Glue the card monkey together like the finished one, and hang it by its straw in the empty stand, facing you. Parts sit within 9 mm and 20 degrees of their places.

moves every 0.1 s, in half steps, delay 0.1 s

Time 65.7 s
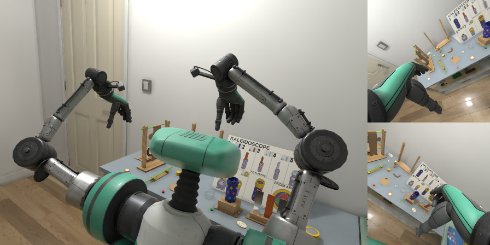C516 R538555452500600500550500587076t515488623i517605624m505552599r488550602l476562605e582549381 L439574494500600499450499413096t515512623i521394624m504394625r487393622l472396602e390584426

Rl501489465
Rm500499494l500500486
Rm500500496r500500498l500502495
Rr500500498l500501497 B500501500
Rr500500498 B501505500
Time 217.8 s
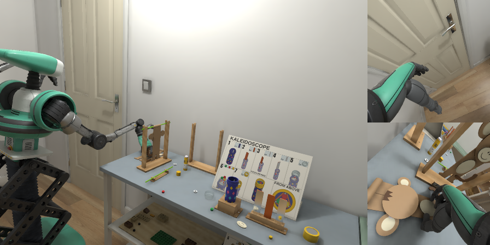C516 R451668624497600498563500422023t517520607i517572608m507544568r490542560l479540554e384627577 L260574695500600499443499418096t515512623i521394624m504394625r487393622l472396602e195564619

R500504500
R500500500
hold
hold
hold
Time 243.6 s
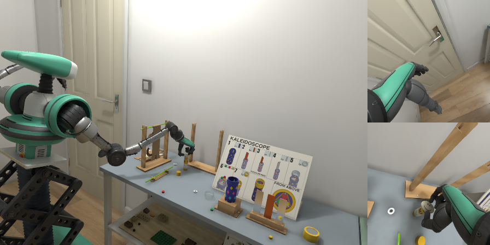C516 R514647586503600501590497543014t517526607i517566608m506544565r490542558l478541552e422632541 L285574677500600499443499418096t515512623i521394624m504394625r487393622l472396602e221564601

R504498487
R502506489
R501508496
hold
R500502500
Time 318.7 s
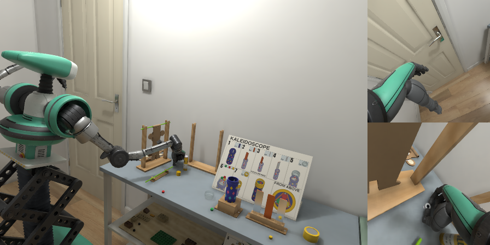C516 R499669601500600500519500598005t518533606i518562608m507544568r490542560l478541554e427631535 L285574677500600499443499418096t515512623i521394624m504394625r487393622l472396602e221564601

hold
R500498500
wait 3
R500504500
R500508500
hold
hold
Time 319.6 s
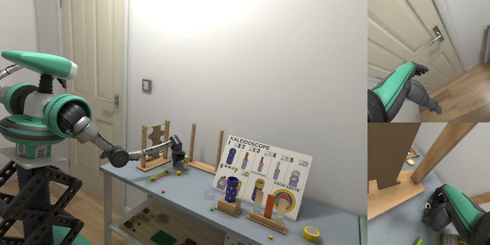C516 R499670601501600500519500598005t518533606i518562607m507544568r490542560l478541554e427631535 L285574677500600499443499418096t515512623i521394624m504394625r487393622l472396602e221564601

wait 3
Rt500501500i500499500
Rt500499500i500501500
Rt500498500i500502500
Rt500497501i500503500
Rt500497500i500503500
Rt500496500m500500503r500500502l500500502
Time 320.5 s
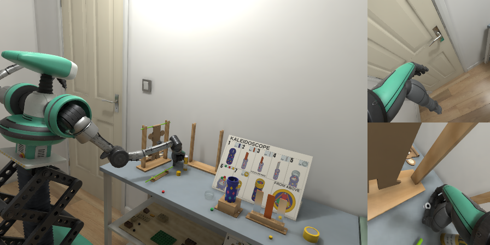C516 R499670601500600500519500598008t518531607i518564607m507544568r490542560l478541554e427631535 L285574677500600499443499418096t515512623i521394624m504394625r487393622l472396602e221564601

Rm500500504r500498503l501498503
Rt499498500m500500505r500498503
Rt499499500i499501500r500499503l501499503
Rm500500502l500500502
R498500498r500500502
R494500499
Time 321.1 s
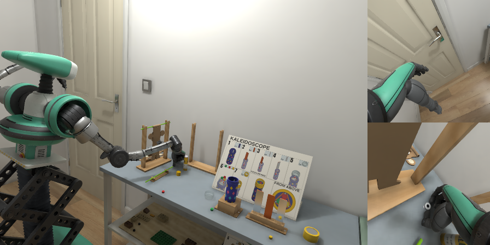C516 R499670601500600500519500598012t517528606i517567607m507544573r490540565l479539559e426631534 L285574677500600499443499418096t515512623i521394624m504394625r487393622l472396602e221564601

Rm500500501r500500501
R498500500498500500500
hold
hold
hold
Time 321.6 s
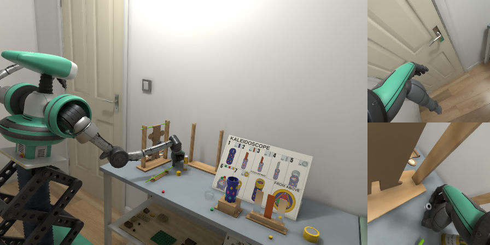C516 R498670601500600499519501598013t517528606i517567607m507543574r490540566l479539559e426631534 L285574677500600499443499418096t515512623i521394624m504394625r487393622l472396602e221564601

R498498498
hold
R498502500
R498504500
R498506500
R500504500
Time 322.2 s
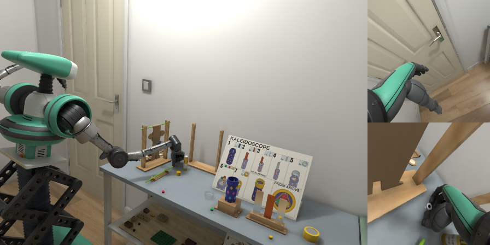C516 R498671601500600499519501598013t517528606i517567607m507543574r490540566l479539559e426632534 L285574677500600499443499418096t515512623i521394624m504394625r487393622l472396602e221564601

R500504500
R500500500i500500501
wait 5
Rt500505500i500495500
hold
hold
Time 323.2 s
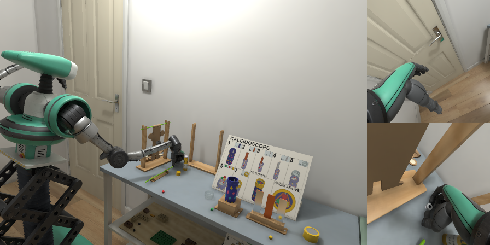C516 R498671601500600499519500598009t517530606i518564608m507543574r490540566l479539559e426632534 L285574677500600499443499418096t515512623i521394624m504394625r487393622l472396602e221564601

Rt500502500i500495500
Rt500499499i500499499m500500499
Rt501501498i501497498m500500497r500500498l500501498
Rr500500497l501500497
Rt500503499i500497500m500500497l501500497
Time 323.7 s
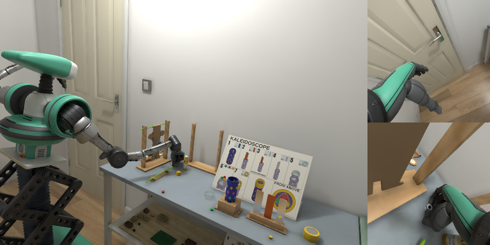C516 R498671601500600499519501598006t518531606i518561607m507544572r490540565l479539558e426632534 L285574677500600499443499418096t515512623i521394624m504394625r487393622l472396602e221564601

Rm500500497r500500497l501500498
Ri500496499m500500497r500500497l500500498
Rt500503499m500500497l500500498
R500500500m500500497r500500497l500500498
R500496500
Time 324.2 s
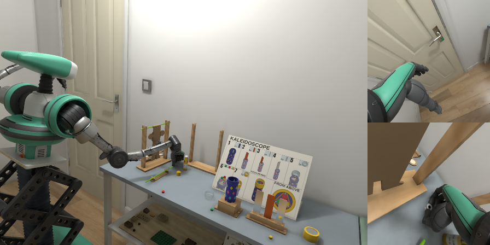C516 R498671601500600499519500598006t518532606i518561608m507544568r490540560l479539554e426632534 L285574677500600499443499418096t515512623i521394624m504394625r487393622l472396602e221564601

R500494500m500500497r500501498l500501499
R500490500
R500488500
R500486498m500501500r499501499l500501499
R500482498
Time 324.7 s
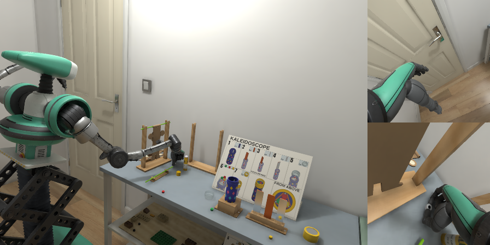C516 R498669601500600499519501598006t518532606i518561608m507544564r490541558l479540553e426631534 L285574677500600499443499418096t515512623i521394624m504394625r487393622l472396602e221564601

R500478500
R502454500
R503420495
R517400481500504500500
R539408458498510502500
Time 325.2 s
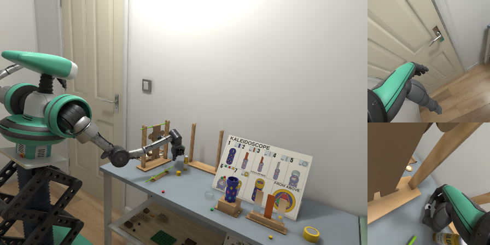C516 R498656600501600500519500598006t518532606i518561608m507545565r490541557l478541552e429628534 L285574677500600499443499418096t515512623i521394624m504394625r487393622l472396602e221564601

R558428440496516503500
R566454430496518503500
R557484438498516502500
R537510460498510500500
R517518483
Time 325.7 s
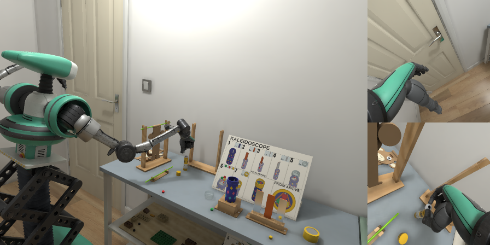C516 R512643585498600498532503595006t518532606i518561608m507545565r490541557l478541552e437621530 L285574677500600499443499418096t515512623i521394624m504394625r487393622l472396602e221564601

R505510493
R502502498
hold
hold
hold
R510498490502500500500
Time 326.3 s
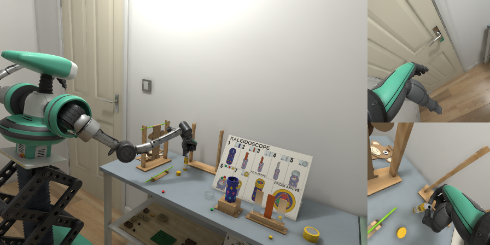C516 R514645584499600497533503594006t518532606i518561608m507545565r490541557l478541552e437621530 L285574677500600499443499418096t515512623i521394624m504394625r487393622l472396602e221564601

R524498475
R541506458504500499500
R549522448504500499500
R544552455504502499500
R531578470
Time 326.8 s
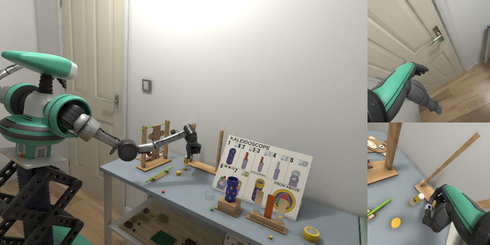C516 R523649575499600499533501595006t518532606i518561608m507545565r490541557l478541552e441616526 L285574677500600499443499418096t515512623i521394624m504394625r487393622l472396602e221564601

R514586487
R505578495
R500560500
R498540500
R498520500
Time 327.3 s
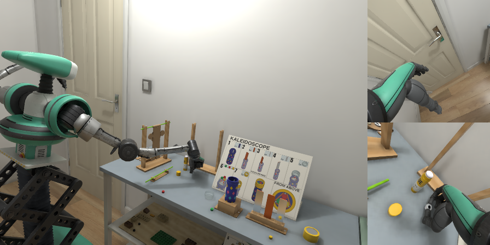C516 R525668572499600500533500594006t518532606i518561608m507545565r490541557l478541552e441617526 L285574677500600499443499418096t515512623i521394624m504394625r487393622l472396602e221564601

hold
R500500500
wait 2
R500502500
R500504500
hold
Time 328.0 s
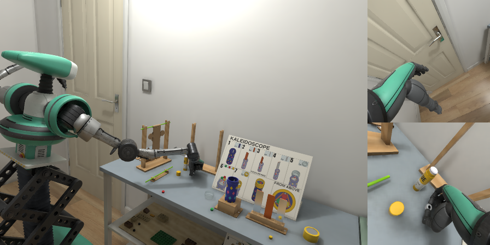C516 R525670572499600500533500594006t518532606i518561608m507545565r490541557l478541552e441617526 L285574677500600499443499418096t515512623i521394624m504394625r487393622l472396602e221564601

R500502500
R500502500
R500502500
R500502500
R500502500
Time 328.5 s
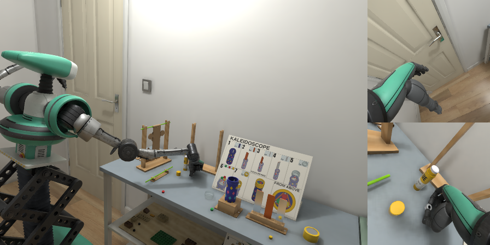C516 R525671572499600500533500594006t518532606i518561608m507545565r490541557l478541552e441617526 L285574677500600499443499418096t515512623i521394624m504394625r487393622l472396602e221564601

R500502500
R500502500
R500504500
R500500500
hold
hold
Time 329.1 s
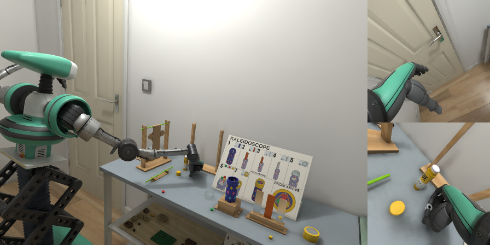C516 R525671572499600500533500594006t518532606i518561608m507545565r490541557l478541552e441617526 L285574677500600499443499418096t515512623i521394624m504394625r487393622l472396602e221564601

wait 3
Rt500502499r500501500
Rt500501499i501498499
Rt500499500i500501500r500499500
Rr500499500
Rt500498500i499502500
Rt500497501i500502500
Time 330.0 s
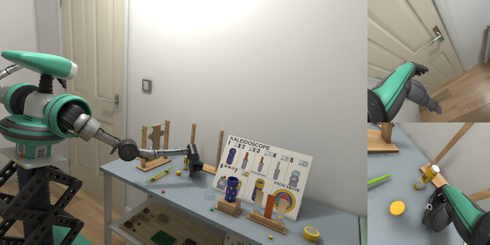C516 R525671572499600500533500594008t518531606i518563608m507545565r490541557l478541552e441617526 L285574677500600499443499418096t515512623i521394624m504394625r487393622l472396602e221564601

Rt500497500i500503500
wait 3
R500498500
hold
R500496500m500499502r500500502l500500502
Rm500499505r500499504
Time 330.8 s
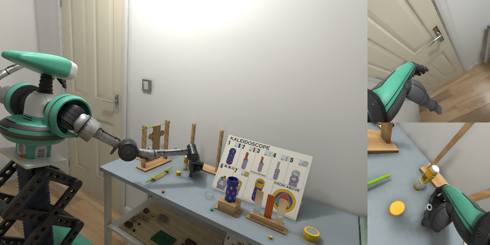C516 R525671572499600500533500594012t518528606i518565608m507545565r490541557l478541552e441617526 L285574677500600499443499418096t515512623i521394624m504394625r487393622l472396602e221564601

Rm500500506l501497503
Rm500500506l501498503
Rm500500504r500500502l501499503
Rm500500503r500500502l500500502
Rr500500502l500500502
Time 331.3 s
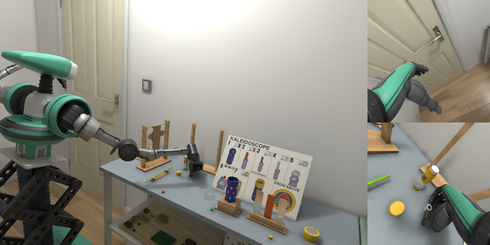C516 R525671572499600500533500594012t518528606i518565608m507544573r490540563l479539557e441617526 L285574677500600499443499418096t515512623i521394624m504394625r487393622l472396602e221564601

Rr500500503l500500503
Rt500505500i500495500
R502500498502500500500
Ri501495500
Rt500502500i501495500
Rt500499499i500498499l500500499
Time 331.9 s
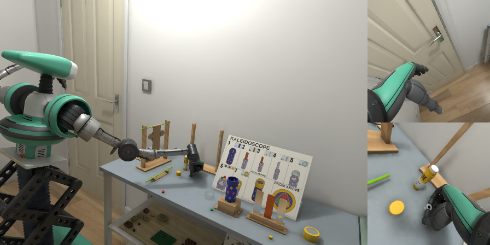C516 R525671572500600501533499594006t518531607i518561608m507544574r490540566l479539560e441617526 L285574677500600499443499418096t515512623i521394624m504394625r487393622l472396602e221564601

Rt500501498i500497498m500500497r500500497l501500497
hold
Rt500504499i500497499m500500497r500500497l501500497
Rt500503499m500500497r500500497l500500498
Rt500502499m500500497r500501498l500501498
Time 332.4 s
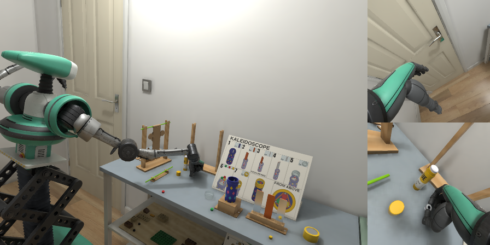C516 R525671572500600501533499594006t518531606i518561608m507544571r490540563l479539557e441617526 L285574677500600499443499418096t515512623i521394624m504394625r487393622l472396602e221564601

hold
Rr500501499
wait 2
R500498500
R500494500
R500492500
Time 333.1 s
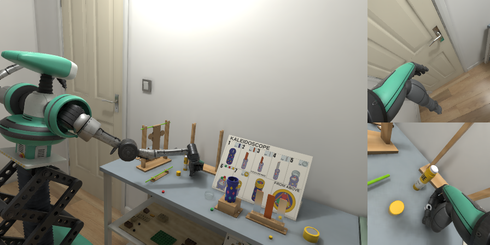C516 R525670572499600501533500594006t518532606i518561608m507544568r490541560l479540555e441617526 L285574677500600499443499418096t515512623i521394624m504394625r487393622l472396602e221564601

R500490500
R500486498
R500484498
R498484500
R495476505
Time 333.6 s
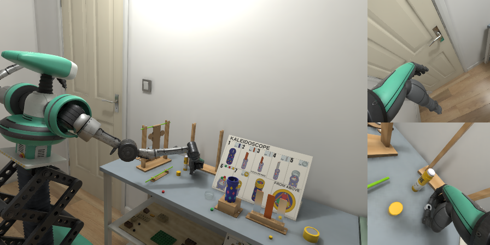C516 R525667572500600501533499594006t518532606i518561608m507544568r490541560l479540555e441617525 L285574677500600499443499418096t515512623i521394624m504394625r487393622l472396602e221564601

R483450516498498500500
R472422526
R466404533496500501500
R464404535
R464426535496500501500
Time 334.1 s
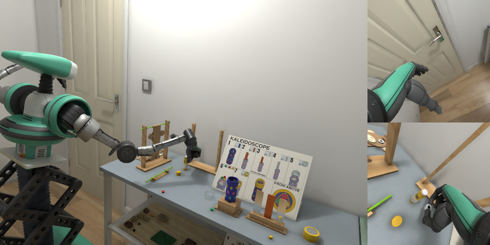C516 R519647579500600499533501594006t518532606i518561608m507544568r490541560l479540555e439619527 L285574677500600499443499418096t515512623i521394624m504394625r487393622l472396602e221564601

R468456533t500502499i501496498
R478494523498498502500m500500499l500500499
R491520508r500501499
R500522500
hold
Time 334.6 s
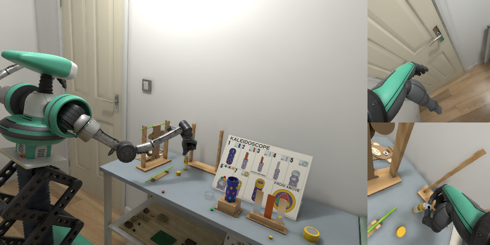C516 R514645583499600497532503595006t518531607i518561608m507544567r490541560l479540554e438621529 L285574677500600499443499418096t515512623i521394624m504394625r487393622l472396602e221564601

R500500500r500500501l500500501
Rm500500501
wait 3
R502500502
R507500505
R509500504
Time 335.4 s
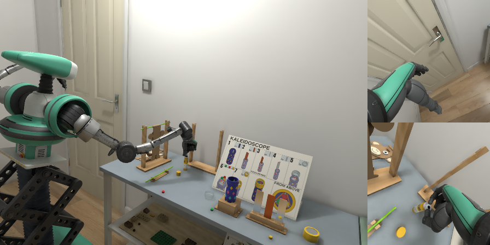C516 R515645584499600497532503595006t518531607i518561608m507544568r490542561l478540555e438620529 L285574677500600499443499418096t515512623i521394624m504394625r487393622l472396602e221564601

R507500505
R504504501
R502506500
R500506500
R500504500
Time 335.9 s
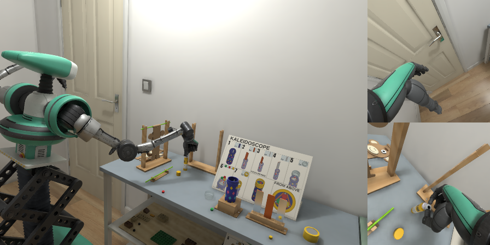C516 R516646584499600497532503595006t518531607i518561608m507544568r490542561l478540555e439619529 L285574677500600499443499418096t515512623i521394624m504394625r487393622l472396602e221564601

R500504500
hold
R500502500
R500502500
R498502500
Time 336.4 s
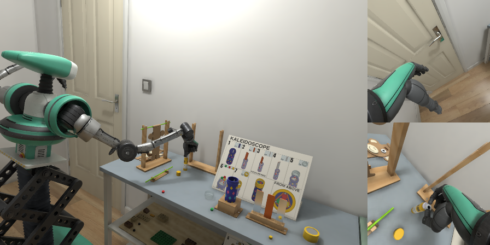C516 R516647584499600497532503595006t518531607i518561608m507544568r490542561l478540555e438620529 L285574677500600499443499418096t515512623i521394624m504394625r487393622l472396602e221564601

R498502500
R500502500
R500502500
R500500500
hold
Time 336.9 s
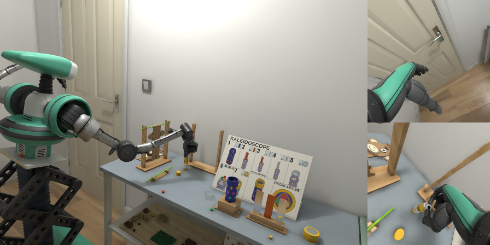C516 R516648584499600497532503595006t518531607i518561608m507544568r490542561l478540555e438620529 L285574677500600499443499418096t515512623i521394624m504394625r487393622l472396602e221564601

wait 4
R500500498500502500500
hold
R500500500506500499500
R500500500508500499500
R500500500496500501500
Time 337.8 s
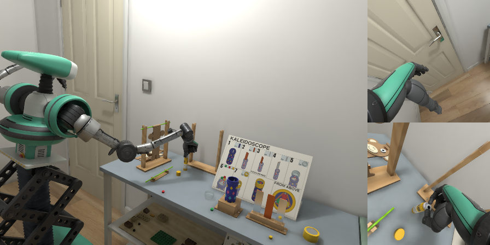C516 R516648584500600499533501594006t518531607i518561608m507544568r490542561l478540555e438621529 L285574677500600499443499418096t515512623i521394624m504394625r487393622l472396602e221564601

R502500502485500505500
R502500502491500504500
R500500498504500499500
hold
hold
